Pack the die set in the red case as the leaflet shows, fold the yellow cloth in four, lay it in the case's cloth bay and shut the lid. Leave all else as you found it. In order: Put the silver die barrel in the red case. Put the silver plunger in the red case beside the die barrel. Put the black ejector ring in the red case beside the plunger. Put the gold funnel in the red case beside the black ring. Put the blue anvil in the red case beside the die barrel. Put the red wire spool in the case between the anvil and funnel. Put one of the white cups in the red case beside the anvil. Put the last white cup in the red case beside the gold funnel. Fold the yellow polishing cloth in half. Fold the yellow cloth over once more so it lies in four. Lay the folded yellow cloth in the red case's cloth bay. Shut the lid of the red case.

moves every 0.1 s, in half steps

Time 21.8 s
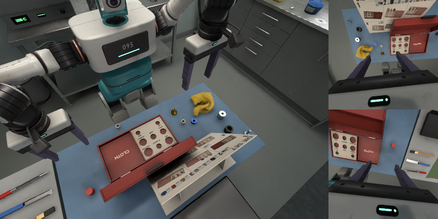C557 R421626295500600500417500444084e352579319 L529597348500600500419500442088e540535422

R507594522 L561584521500498500478e563542522
R507594522 L561584521500498500500e557544523
R509588521 L563582522501496498500e555550522
R505568515 L563582522
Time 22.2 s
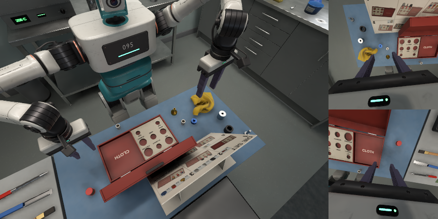C557 R422647300500600500417500444050e350584319 L543615353500600500420500440066e553546427

R504544511 L561584521500498500500e548554523
R502522507 L563584522500496500500e546558524
L563582522e539554523
L563582522498498499500e539560523
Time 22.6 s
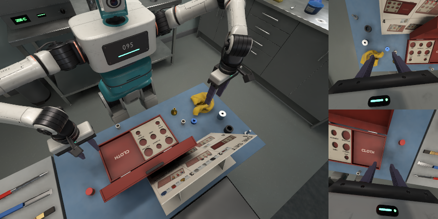C557 R423653302500600500417500444050e350586319 L557634358499600500421500438066e563558432

L561584521498496499500
L563584522e528558519
L563582522500498500500e524558518
L563584522500496500500e518550516
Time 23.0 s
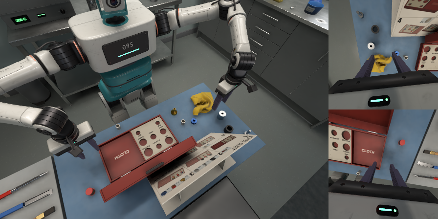C557 R423653302500600500417500444050e350586319 L570653363499600500423499437066e570571436

L561582521
L558578519500498497500e513550509
L552572519500498497500e512550508
L536558513
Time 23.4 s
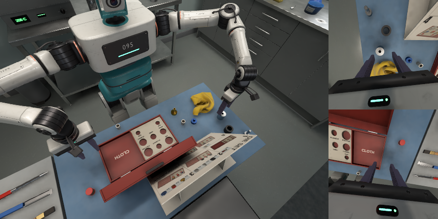C557 R423653302500600500417500444050e350586319 L583670367500600501424500435066e573582438

L519540506498498499500
L507522501
L502510501
hold
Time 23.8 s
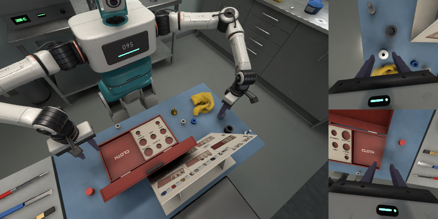C557 R423653302500600500417500444050e350586319 L586676368500600500425500434066e573585438

hold
hold
L498516499
L497534497
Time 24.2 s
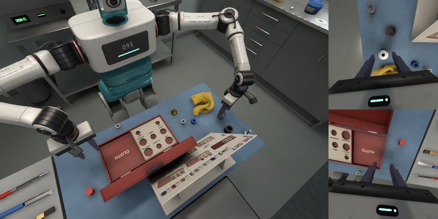C557 R423653302500600500417500444050e350586319 L585679368500600500425500434066e573585438

L497542497
L498538499
L500524500
hold
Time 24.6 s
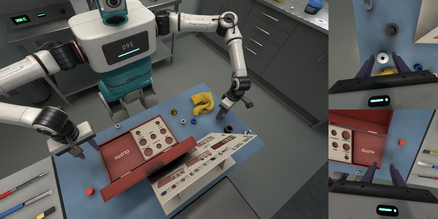C557 R423653302500600500417500444050e350586319 L585685368500600500425500434066e573588436

hold
L500500500500500500460
L500500500500500500460
L500500500500500500460
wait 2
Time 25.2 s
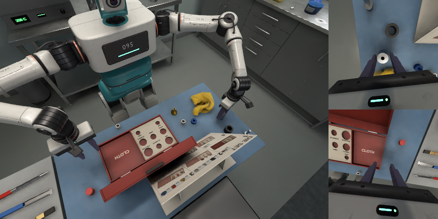C557 R423653302500600500417500444050e350586319 L585685368500600500424500434040e573588436

L500500500500500500460
L498500499500500500490
L498500499500500500490
L498500499500500500490
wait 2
L500500500
L500496500
L497482500
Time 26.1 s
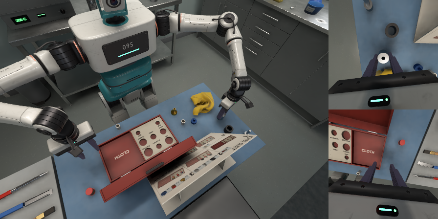C557 R423653302500600500417500444050e350586319 L585685368500600500425500434039e573588436

L491464495
L468458482
L440462469
L421476460e490478462
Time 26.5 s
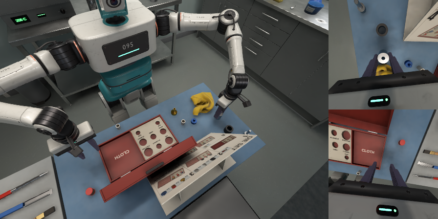C557 R423653302500600500417500444050e350586319 L576677363501600500425500434039e573585435

L410486454e487480451
L406492453e485488447
L406490453e482490445
L407492454e479494442
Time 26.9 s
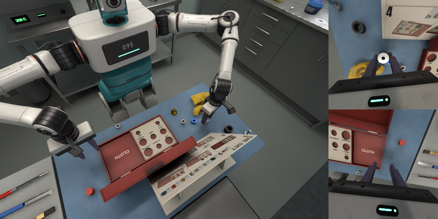C557 R423653302500600500417500444050e350586319 L555676353501600500425501434039e569582423

L406492453e474492441
L406492453e468492436
L407492454e464494435
L407492454e461496438
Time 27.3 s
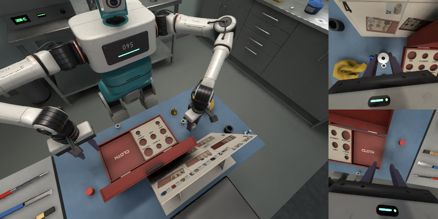C557 R423653302500600500417500444050e350586319 L534675342501600500425501434039e562580409

L406492453e456500435
R500500500 L406492453e451502437
L409492456e448498441
L421496460
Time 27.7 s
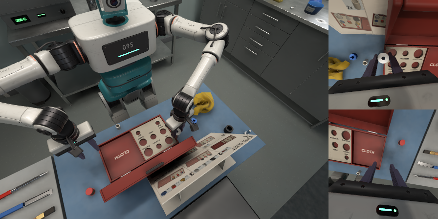C557 R423653301500600500417500444050e350586319 L514674332501600500425501434039e551580394

L438504468
L463516481
L484524491
L496518499
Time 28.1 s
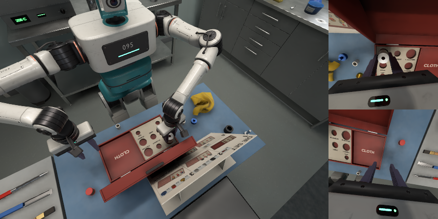C557 R423653301500600500417500444050e350586319 L507678329500600500425500434039e545583388

L500508500
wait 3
L499498502
hold
L497502500
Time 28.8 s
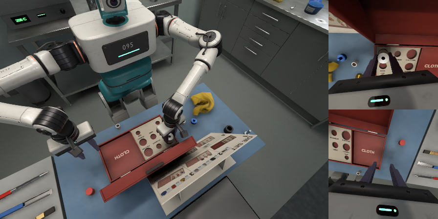C557 R423653301500600500417500444050e350586319 L507679329500600500425500434039e545584388

L497506500
L500508500
L500508500
L500508500
